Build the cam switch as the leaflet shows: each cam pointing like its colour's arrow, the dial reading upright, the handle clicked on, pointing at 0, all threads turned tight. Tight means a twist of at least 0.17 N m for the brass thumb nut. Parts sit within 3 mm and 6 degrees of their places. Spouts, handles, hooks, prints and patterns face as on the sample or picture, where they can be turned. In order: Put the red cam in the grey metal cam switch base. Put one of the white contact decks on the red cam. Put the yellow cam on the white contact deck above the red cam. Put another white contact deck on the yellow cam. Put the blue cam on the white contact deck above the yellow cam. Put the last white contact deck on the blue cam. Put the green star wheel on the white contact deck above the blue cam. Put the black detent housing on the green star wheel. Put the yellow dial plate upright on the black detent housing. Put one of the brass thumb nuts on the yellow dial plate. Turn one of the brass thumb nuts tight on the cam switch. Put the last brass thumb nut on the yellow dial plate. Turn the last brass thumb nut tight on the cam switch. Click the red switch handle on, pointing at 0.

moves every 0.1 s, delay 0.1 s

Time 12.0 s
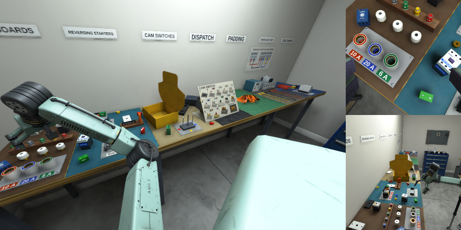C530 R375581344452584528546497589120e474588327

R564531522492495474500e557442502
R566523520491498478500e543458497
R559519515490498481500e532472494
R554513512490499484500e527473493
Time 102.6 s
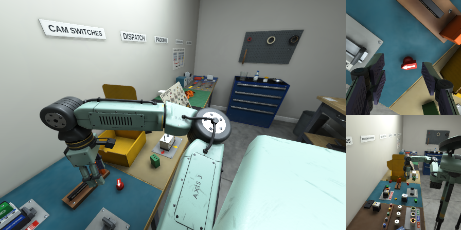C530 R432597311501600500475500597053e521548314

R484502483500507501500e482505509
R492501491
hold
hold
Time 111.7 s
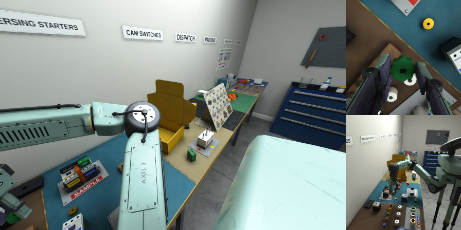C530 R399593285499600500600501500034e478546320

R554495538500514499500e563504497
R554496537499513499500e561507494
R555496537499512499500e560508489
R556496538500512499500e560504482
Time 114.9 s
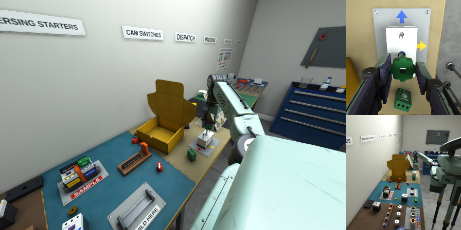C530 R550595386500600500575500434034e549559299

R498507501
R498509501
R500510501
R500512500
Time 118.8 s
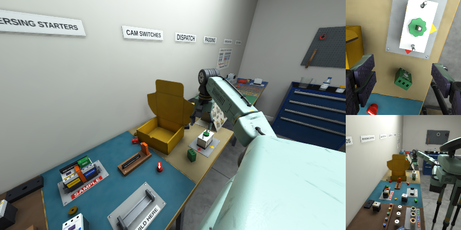C530 R531587376499600502591502458088e555556292

R434496481501483502500e496499505
R433499487500487502500e489499513
R433500491500490501500e484498518
R432500493501492501500e479496521
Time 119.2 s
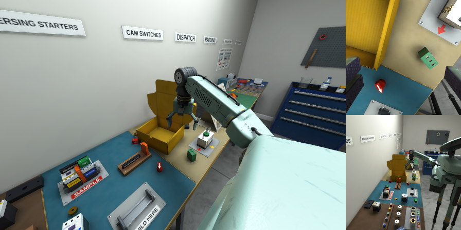C530 R507586369498600503598503479110e553555294

R434501495501493502500e476496523
R432501497501494502500e471497525
R432502498501495501500e467497526
R433503497501495501500e464497525
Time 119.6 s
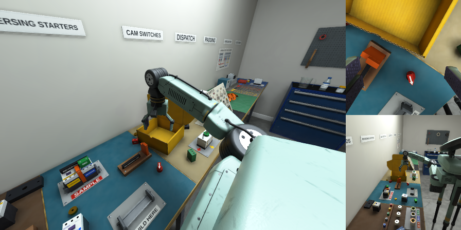C530 R478586366496600504599504490110e542553303

R434503496501495501500e463497523
R434504493501494501500e462497521
R435505491501493501500e461498519
R436506488502492502500e460500517
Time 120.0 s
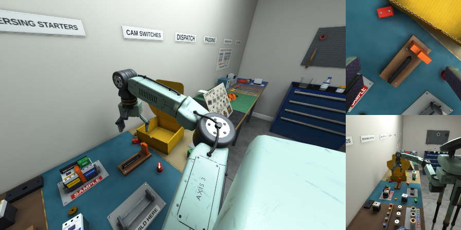C530 R446588363495600505600505499110e520551316

R436507484502491501500e459501515
R437509481502489501500e458501513
R437510478502488501500e456502512
R440511476502488500500e458503508
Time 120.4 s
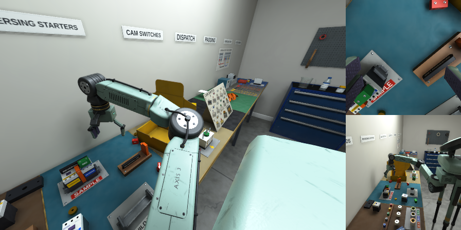C530 R421590357494600507599505512110e506551320

R441511473501488501500e456503506
R442512470501486501500e456504504
R444513469502485500500e456505502
R445514466503485500500e455505499
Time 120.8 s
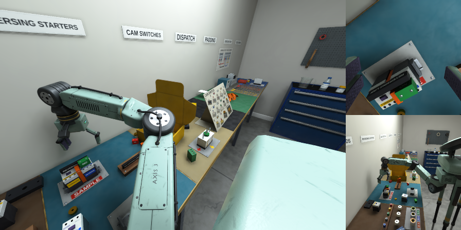C530 R393596343493599507594505533110e482553323

R445515464502485500500e454506496
R447514464502485500500e453507494
R447515465502485500500e452508491
R446517464502484500500e451509487
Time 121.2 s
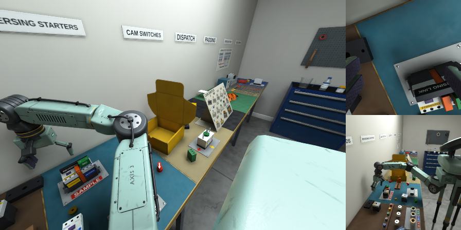C530 R372601330492599508586503551110e466555321

R450521467502485500500e454511486
R460529476502489500500e464516488
R472537487501493500500e476519493
R485533496501496501500
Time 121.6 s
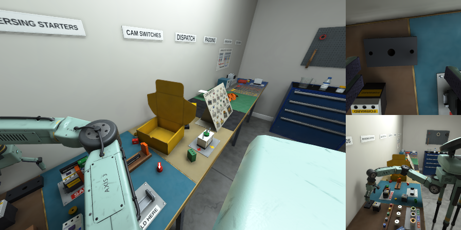C530 R350613315491599510573500569110e444562314

R494524500
R499512502
hold
hold
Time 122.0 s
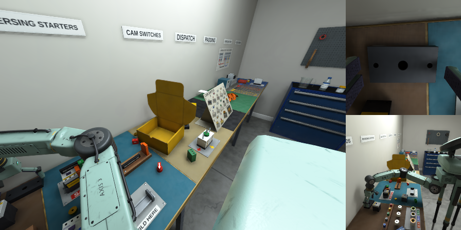C530 R347622314490599510571500571110e443566314

hold
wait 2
R500502500
hold
hold
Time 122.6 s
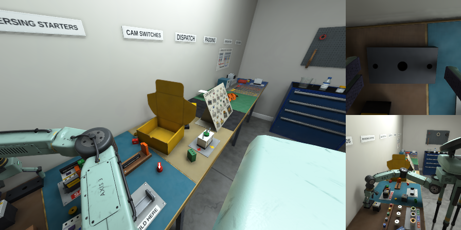C530 R347622314490599510571500570110e443566314

hold
R500505500
R499510500
R499512500
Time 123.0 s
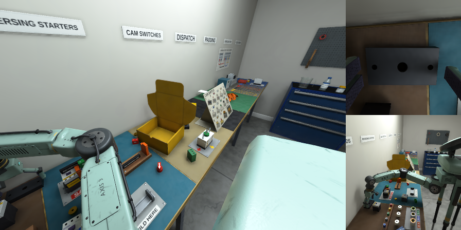C530 R347624314490599510571500570110e443567314

R499511500
R499506501
hold
R500500500
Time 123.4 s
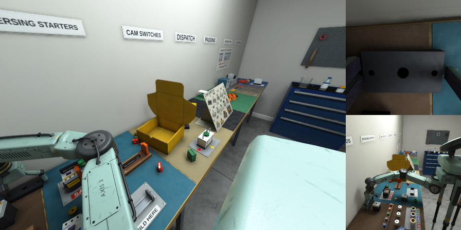C530 R346627315490599510571500570110e443569315

R500500500500500500484
hold
R500500500
hold
hold
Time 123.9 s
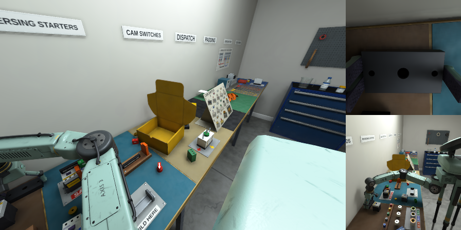C530 R346627315490599510571500570101e443569315

hold
R500500500500500500492
hold
hold
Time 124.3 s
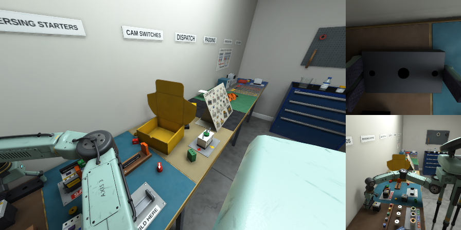C530 R346627314490599510571500570101e443569315

hold
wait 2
R501492499
R502481498e501487498
R504466497e502480497
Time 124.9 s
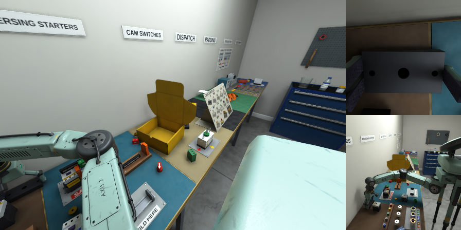C530 R347625314490599510571500570100e443569314

R507454494e504477497
R516450489e512473499
R526450484
R538459478
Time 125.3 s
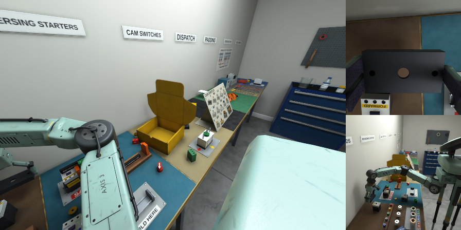C530 R352606311490599510571500570100e446559314

R546468474e537479508
R547477475e537482507
R541481478e531486505
R529487484e521493503
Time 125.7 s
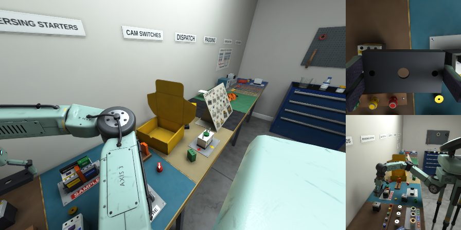C530 R370593301489599511571500571100e461549317

R519492489e513495501
R510496494
hold
hold
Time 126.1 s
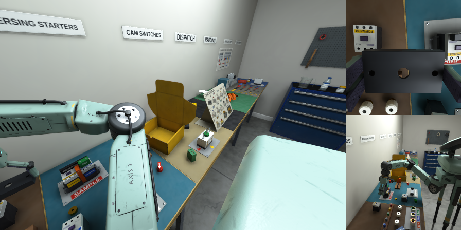C530 R378589297490599510571500571100e468547318

hold
hold
hold
B497497495
B489490482
